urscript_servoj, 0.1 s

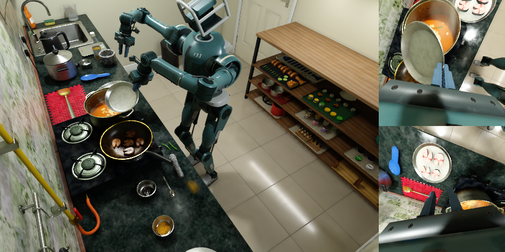R joints 129 73 -100 121 -80 101 -158, 384 -329 1206, 25 -9 -96, -41 89 -19, 30. L joints 110 29 -88 100 -82 73 -14, 479 11 1200, 29 -35 -89, -96 -8 -28, 4. Torso joints 469. Base. Camera 861 997 1992, -41 -56 -72, -81 59 0
servoj([2.2545, 1.2737, -1.7492, 2.1128, -1.4050, 1.7664, -2.7635]) # right
rq_move(186) # right
servoj([1.9117, 0.5062, -1.5373, 1.7534, -1.4255, 1.2768, -0.2494]) # left
rq_move(247) # left
set_torso([0.469])
set_base([0.000, 0.000, 0.0000])

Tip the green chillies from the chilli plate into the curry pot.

servoj([2.2565, 1.2725, -1.7481, 2.1114, -1.4034, 1.7694, -2.7637]) # right
servoj([1.9562, 0.6357, -1.5705, 1.8179, -1.3989, 1.3253, -0.2612]) # left
rq_move(254) # left
set_torso([0.468])
